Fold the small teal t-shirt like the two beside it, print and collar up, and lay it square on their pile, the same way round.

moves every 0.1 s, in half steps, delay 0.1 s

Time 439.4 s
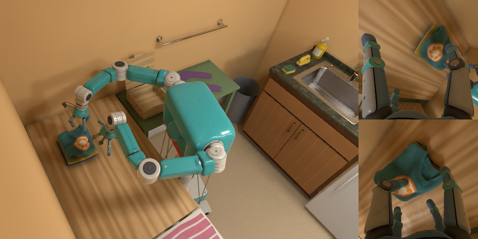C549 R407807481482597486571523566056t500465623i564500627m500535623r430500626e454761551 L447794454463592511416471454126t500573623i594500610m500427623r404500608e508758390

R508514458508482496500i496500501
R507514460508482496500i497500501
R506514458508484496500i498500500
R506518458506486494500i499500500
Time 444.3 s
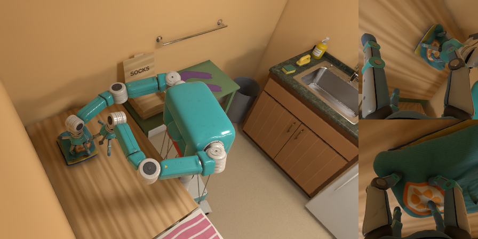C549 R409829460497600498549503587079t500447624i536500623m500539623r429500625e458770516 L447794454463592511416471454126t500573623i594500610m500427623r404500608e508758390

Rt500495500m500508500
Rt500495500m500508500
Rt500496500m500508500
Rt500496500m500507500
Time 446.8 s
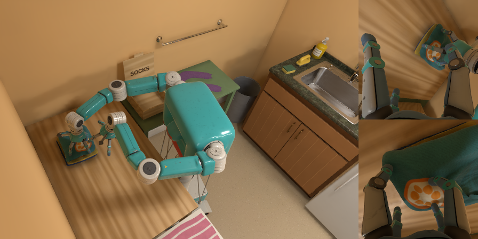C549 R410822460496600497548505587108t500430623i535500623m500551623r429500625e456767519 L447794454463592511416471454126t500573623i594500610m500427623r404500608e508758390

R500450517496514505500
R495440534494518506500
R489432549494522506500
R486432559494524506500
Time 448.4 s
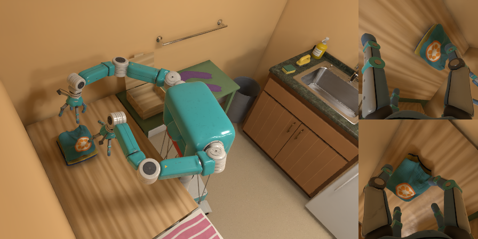C549 R399792492482597486583523552108t500430623i535500623m500551623r429500625e455754554 L447794454463592511416471454126t500573623i594500610m500427623r404500608e508758390

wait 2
Rt500499500i505500501m500504501
Ri517500503m500511502
Rt500498500i530500502m500517501r498500498
Ri531500499m500517499r498500498
Ri523500497r498500498
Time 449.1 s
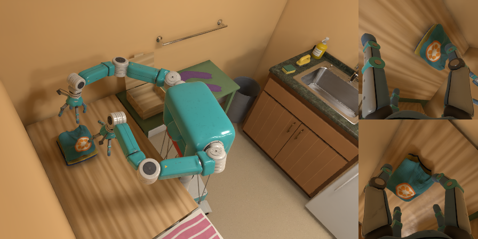C549 R399792492482597486583523552123t500428623i556500627m500564625r430500625e455754554 L447794454463592511416471454126t500573623i594500610m500427623r404500608e508758390

Rm500506499r497500498
Rr496500497
Rr496500497
R502498501500502500500t500505501i496500500m500495500r500500497
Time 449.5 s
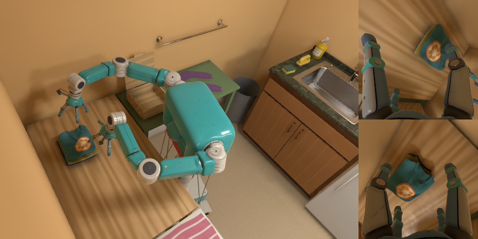C549 R399792492482597486583523552126t500428623i573500624m500573623r431500626e455754554 L447794454463592511416471454126t500573623i594500610m500427623r404500608e508758390

R503500499501504498500t500513500i488500499m500488500r508500497
R501506496501506498500t500513500m500488500
R502512494501510498500t500510499i490500499m500489499
R503518492499514496500t500506500i496500500m500496500r506500499
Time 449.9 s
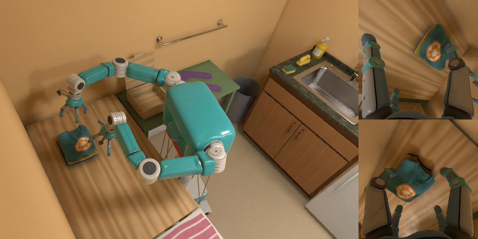C549 R399794491482598488585521548105t500441623i560500623m500560623r440500624e455755552 L447794454463592511416471454126t500573623i594500610m500427623r404500608e508758390

R504522489500518494500t500504500i495500500m500496500r503500499
R503528486500522494500i496500500m500497500r504500500
R503534486500526494500t500498500r503500500
R503536484501530492500t500501500r502500500
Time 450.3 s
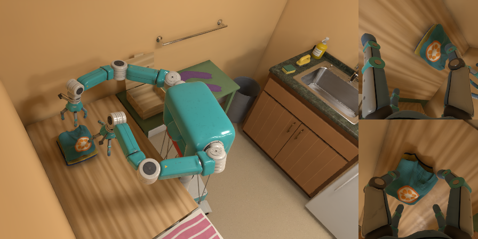C549 R399801488485598490593517533098t500445623i556500623m500556623r444500623e454757548 L447794454463592511416471454126t500573623i594500610m500427623r404500608e508758390

R503538484499530491500i494500500m500494500r506500500
R503538484499530491500t500502500i499500500m500499500r501500500
R503536484501528492500t500503500i494500500m500493500r506500500
R504536482503528492500t500499500i502500500m500502500r498500500
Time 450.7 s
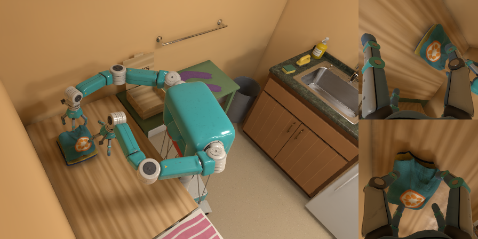C549 R400810485490599493599511511093t500446623i552500623m500552623r448500623e454762542 L447794454463592511416471454126t500573623i594500610m500427623r404500608e508758390

R505536480503526492500t500499500
R504536482503524492500
R503534486502524494500
R502532488502524494500
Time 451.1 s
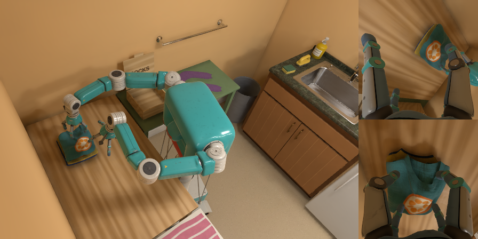C549 R400818481494600496599505491096t500445623i554500623m500554623r446500623e454765535 L447794454463592511416471454126t500573623i594500610m500427623r404500608e508758390

R503530492501516496500
R501528496
R502524501
R502522501
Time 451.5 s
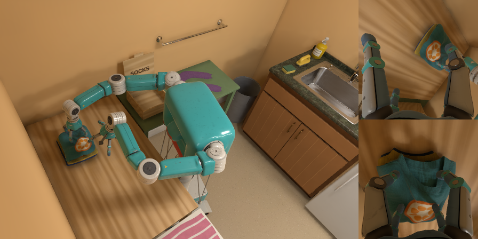C549 R400825480496600497599504484096t500445623i554500623m500554623r446500623e454769532 L447794454463592511416471454126t500573623i594500610m500427623r404500608e508758390

R502518501
R502516501
R502512501
R503508499
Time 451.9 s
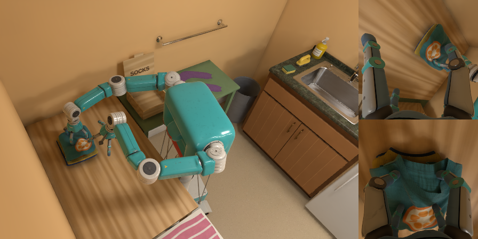C549 R400829480496600497599504484096t500445623i554500623m500554623r446500623e455771531 L447794454463592511416471454126t500573623i594500610m500427623r404500608e508758390

R500504500
R500504500
hold
R502500501
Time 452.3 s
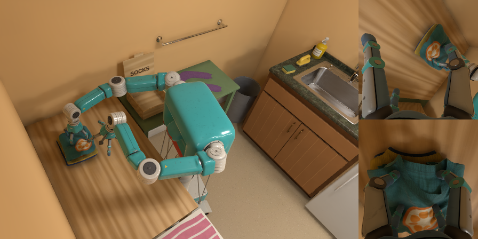C549 R400830479496600497599504485096t500445623i555500623m500555623r446500623e455771531 L447794454463592511416471454126t500573623i594500610m500427623r404500608e508758390

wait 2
Rt500497500i503500501m500504500r496500500
R500500500t500488500i513500500m500514500r486500499
R499500497500500500500t500485501i522500499m500523498r477500498
R499500497501500498500i523500497m500522497r477500497
R499502496t500494500i517500495m500516496r483500496
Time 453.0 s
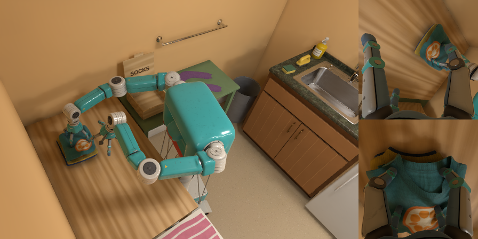C549 R400830479496600497599503484125t500433624i571500624m500571623r429500623e455771529 L447794454463592511416471454126t500573623i594500610m500427623r404500608e508758390

R499500496t500495499
R499498496501500498500i502500499m500499501r498500499
R499498496t500497498i498500501m500492503r502500501
R499500496i494500502m500492503r503500501
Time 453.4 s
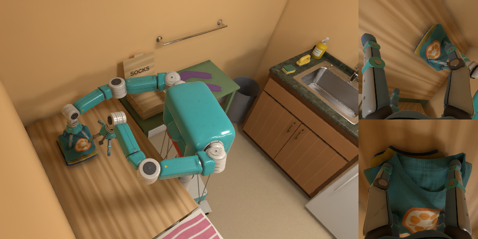C549 R399831478498600498599502484126t500427623i581500620m500580620r419500620e456771526 L447794454463592511416471454126t500573623i594500610m500427623r404500608e508758390

R499500496503500499500t500499499i493500503m500494502r504500502
R499498496i494500502r505500502
R499498496i495500501r505500501
R499498497t500501500r506500501
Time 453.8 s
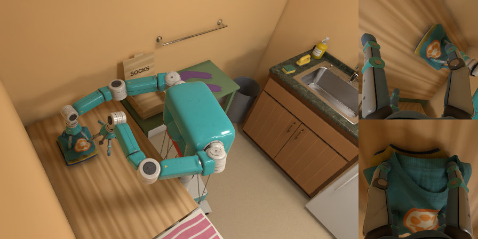C549 R399831477498600499599501484126t500426622i575500623m500574623r423500622e456771523 L447794454463592511416471454126t500573623i594500610m500427623r404500608e508758390

Rt500501501i497500501r505500501
hold
Rm500499500r503500502
Rr503500502
Rt500501500m500499500r504500502
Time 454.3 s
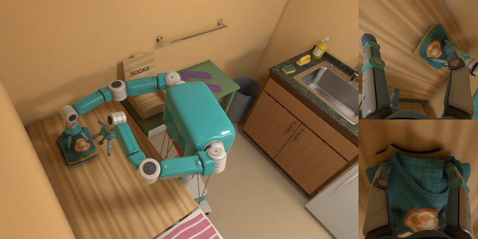C549 R398831477498600499599502484126t500427623i572500623m500573623r427500623e456771522 L447794454463592511416471454126t500573623i594500610m500427623r404500608e508758390

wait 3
Ri499500500
hold
Rr504500502
Rt500501501
Ri500500501m500499501
hold
R502496501
R502486501i499500500
R502476501
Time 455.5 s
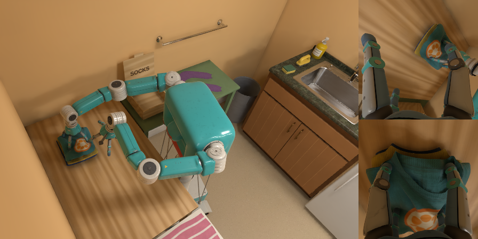C549 R399830477498600499599502484126t500428624i572500624m500572624r428500624e456770522 L447794454463592511416471454126t500573623i594500610m500427623r404500608e508758390

R504468501
R504466499t500499499i501500499m500500499r499500499
R504470499r497500499
R503478499i501500500
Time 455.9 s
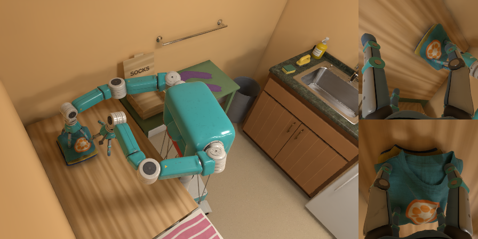C549 R399824477498600499599502484126t500427623i572500623m500571623r429500624e455767524 L447794454463592511416471454126t500573623i594500610m500427623r404500608e508758390

R502488501m500501500r498500499
hold
hold
R505494498t500504500i496500500m500496500r503500500
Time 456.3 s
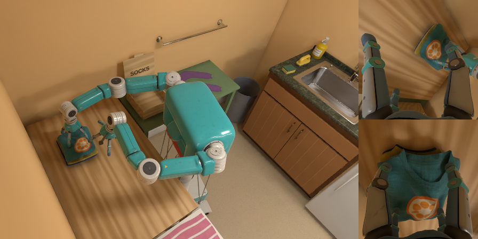C549 R399823477498600499599501484126t500427623i573500623m500573623r428500623e455767524 L447794454463592511416471454126t500573623i594500610m500427623r404500608e508758390

R506490494t500513500i488500500m500488500r511500500
R510488491r512500500
R515488488t500511500i490500499m500489499r511500499
R516486484t500507500i490500500m500489500r510500500
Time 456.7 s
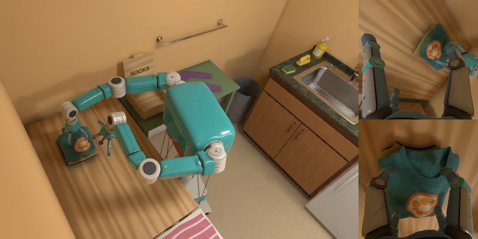C549 R401821474498600499599501484107t500440623i561500623m500560623r440500623e455766524 L447794454463592511416471454126t500573623i594500610m500427623r404500608e508758390

R517486481t500505500i489500500m500489500r511500500
R520488479t500504500i488500500m500489500r512500500
R519490481t500505500i496500500m500495500r504500500
R519494481t500507500i496500500m500495500r505500500
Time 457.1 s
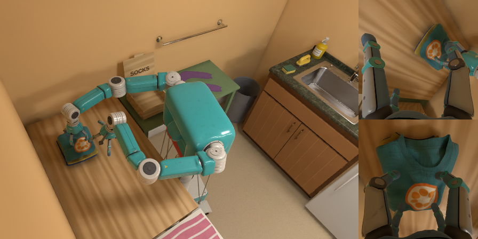C549 R405819470498600499599501484089t500446623i549500623m500549623r452500623e455765524 L447794454463592511416471454126t500573623i594500610m500427623r404500608e508758390

R519500481t500508500i497500500
R519504481t500499500i493500499m500493499r508500499
R517508482t500499500i498500500m500499500r502500500
R513512488t500502500
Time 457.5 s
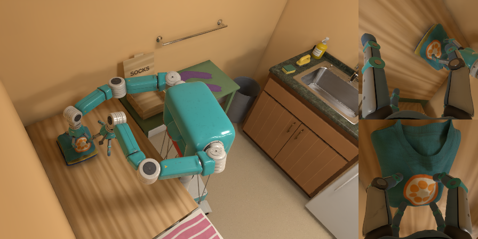C549 R408821466498600499599501484081t500450623i545500623m500544623r456500623e456766522 L447794454463592511416471454126t500573623i594500610m500427623r404500608e508758390

R508514494t500506500i493500500m500494500r506500500
R505516498t500503500i501500500m500501500r499500500
R503516499t500501500i501500500r498500500
R502518501
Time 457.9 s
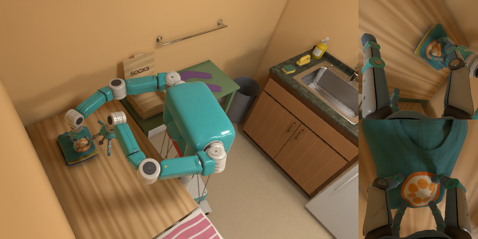C549 R409825465499600499599501484076t500454623i544500623m500544623r457500623e456768522 L447794454463592511416471454126t500573623i594500610m500427623r404500608e508758390

R502518501
R502516501
R502512501
R502508501
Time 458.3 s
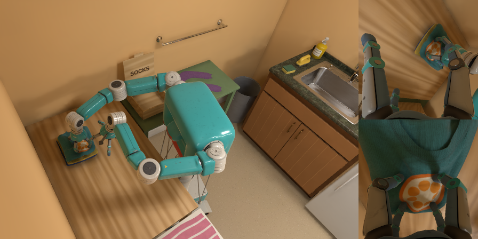C549 R409829465499600499599501484078t500454623i545500623m500545623r455500623e456770521 L447794454463592511416471454126t500573623i594500610m500427623r404500608e508758390

R501506503i501500500
R501504503
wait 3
Ri502500500
hold
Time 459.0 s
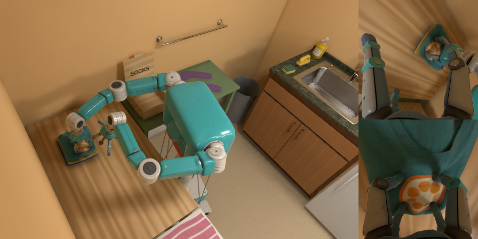C549 R409830465498600499599501484078t500454623i546500623m500546623r455500623e457771521 L447794454463592511416471454126t500573623i594500610m500427623r404500608e508758390

Rt500497500i505500500m500504500r496500500
Rt500487500i515500500m500514500r486500500
Rt500476499i526500499m500525499r474500499
Rt500468496i535500495m500533496r473500498
Rt500475495i530500493m500529494r483500499
Rt500487496i520500493m500519493r494500500
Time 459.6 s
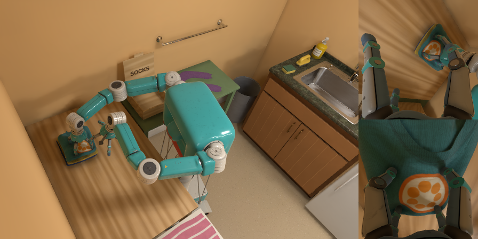C549 R409830465498600499599501484126t500427622i575500622m500574622r429500623e457771521 L447794454463592511416471454126t500573623i594500610m500427623r404500608e508758390

R500498500t500497499i508500496m500501500
Rt500502500i492500504m500490504
Rt500504501i487500507m500489505r501500500
Rt500504502i488500506m500492503
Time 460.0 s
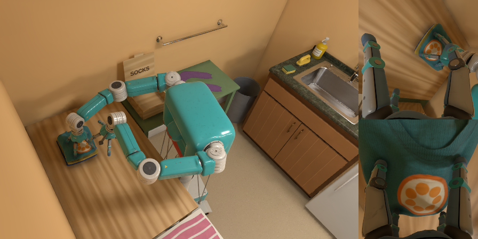C549 R409830465498600499599501484126t500421620i583500619m500578621r427500623e457771521 L447794454463592511416471454126t500573623i594500610m500427623r404500608e508758390

Rt500504502i493500503
R501498498t500504503
R501498496t500504502
Rt500504502
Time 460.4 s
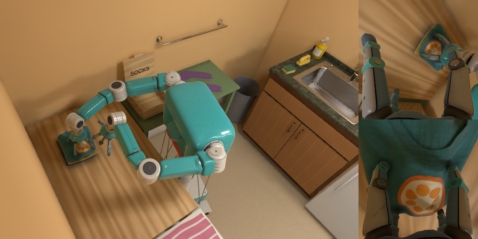C549 R409830465498600499599501484126t500424622i574500623m500573623r427500623e457771520 L447794454463592511416471454126t500573623i594500610m500427623r404500608e508758390

R501498498i499500500
R501498498t500503501
R501498496
hold
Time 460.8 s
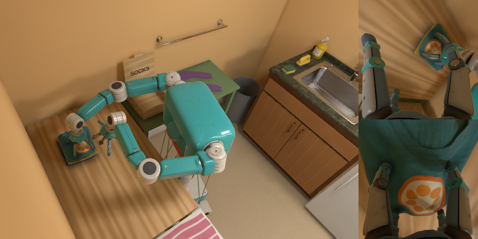C549 R409830464498600499599502484126t500427623i573500623m500573623r427500623e457771520 L447794454463592511416471454126t500573623i594500610m500427623r404500608e508758390

R501498498
R501498498
R501500496
hold
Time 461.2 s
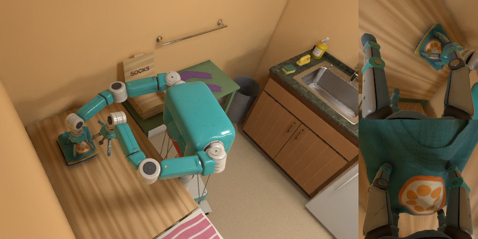C549 R409830464498600499599502484126t500428624i573500623m500573623r427500623e457771519 L447794454463592511416471454126t500573623i594500610m500427623r404500608e508758390

R501498498
R501498498
R501498498
Rt500499500i499500501
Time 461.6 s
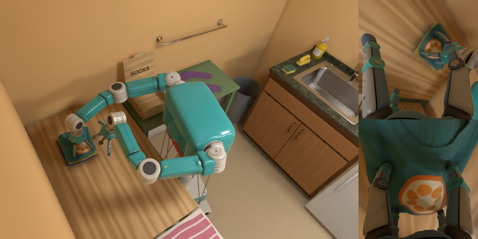C549 R409830463498600499599502484126t500428623i573500623m500573623r427500623e457771518 L447794454463592511416471454126t500573623i594500610m500427623r404500608e508758390

R501498498
hold
Ri498500501
hold
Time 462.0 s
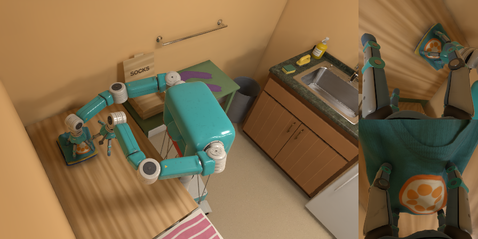C549 R409830463498600499599502484126t500427623i573500623m500573623r427500623e458771517 L447794454463592511416471454126t500573623i594500610m500427623r404500608e508758390

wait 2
R502496501i498500500
R502492501
R502486501t500500499
R501482503
R501474503i501500500
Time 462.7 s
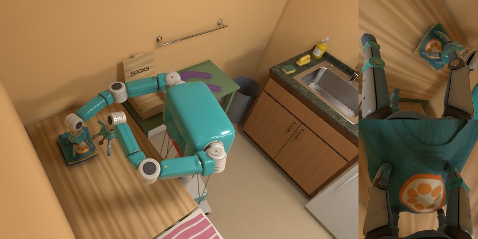C549 R409828463498600499599502484126t500427623i571500623m500573623r427500623e457770518 L447794454463592511416471454126t500573623i594500610m500427623r404500608e508758390

R501466503499500502500
R501460504
R500458506497500501500t500500501
R497450514497498503500
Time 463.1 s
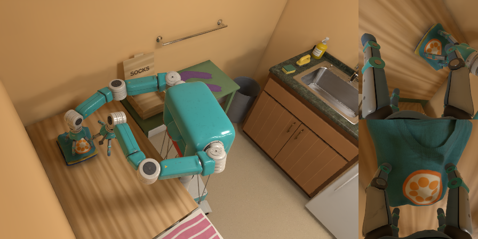C549 R408821464497600498599502484126t500427623i573500623m500573623r427500623e456766521 L447794454463592511416471454126t500573623i594500610m500427623r404500608e508758390

R493442525496496505500
R487436538495496507500
R482434547495498507500
R479440550496498505500
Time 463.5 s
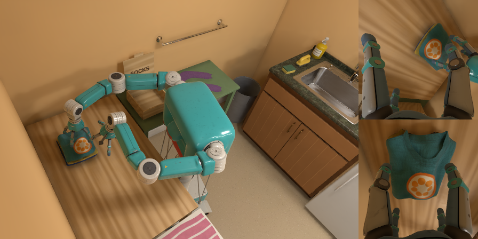C549 R405808471493600495599506487126t500427623i573500623m500573623r427500623e454760531 L447794454463592511416471454126t500573623i594500610m500427623r404500608e508758390

R478448552496496505500
R480454552498496506500
R480460550498498506500
R482470545
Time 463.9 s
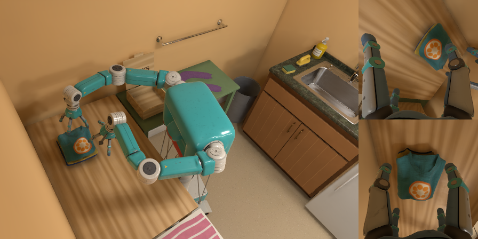C549 R400798482489599492599510489126t500427623i573500623m500573623r427500623e454755540 L447794454463592511416471454126t500573623i594500610m500427623r404500608e508758390

R484478539497500503500
R490484530
R495490521499498502500
R499494510
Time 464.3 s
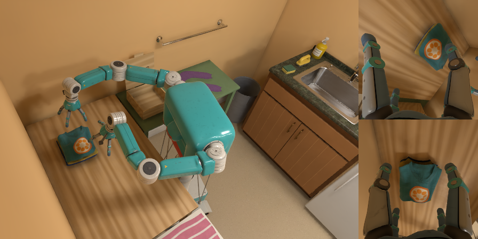C549 R398795489488599491599511489126t500427623i573500623m500573623r427500623e454754545 L447794454463592511416471454126t500573623i594500610m500427623r404500608e508758390

R499496502
hold
hold
R509496503 L509496499
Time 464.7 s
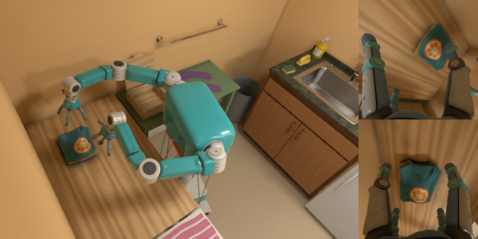C549 R397795489487599491599512489126t500427623i573500623m500573623r427500623e454754545 L447794454463592511416471454126t500573623i594500610m500427623r404500608e508758390

R519494507500498500500 L517496500499500497500
R530494512500496500500 L526496498499500496500
R538494513502494501500e502508530 L533496497499500496500
R545492516503492499500 L541496493498500495500
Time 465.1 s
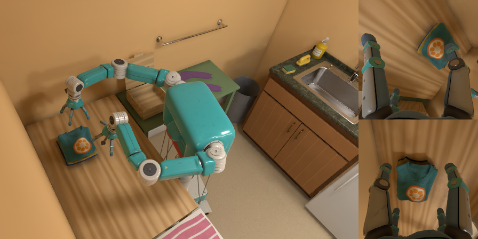C549 R403794491488599491599512492126t500427624i573500623m500573623r427500623e455755551 L452793453465593510415473455126t500573623i594500610m500427623r404500608e509758388

R551492518503492499500 L545494492498500493500
R555492519503492499500 L547494493498500493500
R557492520503490499500 L549496494498500493500
R555492519503490499500 L547496493496500492500
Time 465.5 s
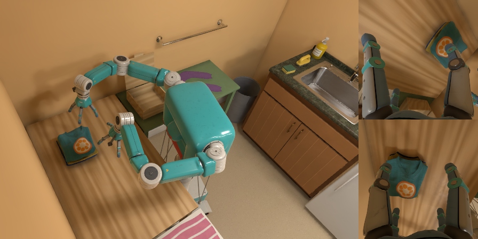C549 R415794495489599492599511499126t500427624i573500623m500573623r427500623e457755560 L462793451470595509414477455126t500573623i594500610m500427623r404500608e510758383

R553492518501492498500 L546494495496500492500
R553492518501492498500 L546494495498500493500
R553492518503492499500 L547496493498500493500
R549494517503492499500 L542496494498500493500
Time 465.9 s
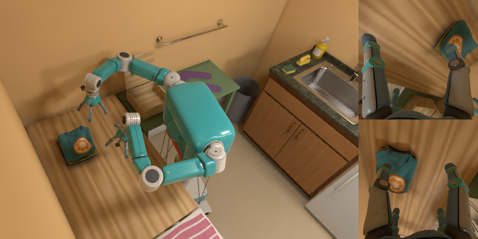C549 R426793499491599493599510506126t500427624i573500623m500573623r427500623e459754568 L472792450475597507413480455126t500573623i594500610m500427623r404500608e512757380

R542494514503492499500 L537496496498500493500
R532494511 L528496497
R521496507500496500500 L518496498499500497500
R511498504500498500500 L509498499
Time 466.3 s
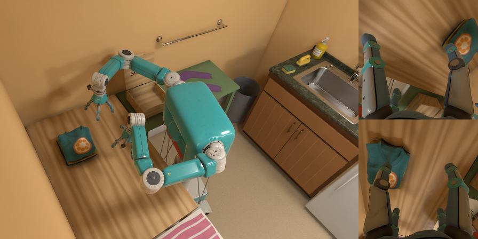C549 R433792501491599494599509510126t500427624i573500623m500573623r427500623e461753572 L478792449478597506412483455126t500573623i594500610m500427623r404500608e512757379

hold
hold
L502496501
R502496501
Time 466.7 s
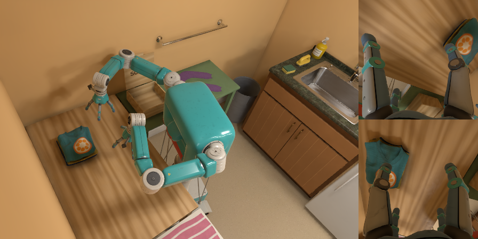C549 R434792502492599494599509510126t500427624i573500623m500573623r427500623e461753572 L478792449478597506412483455126t500573623i594500610m500427623r404500608e512757379

hold
hold
hold
hold
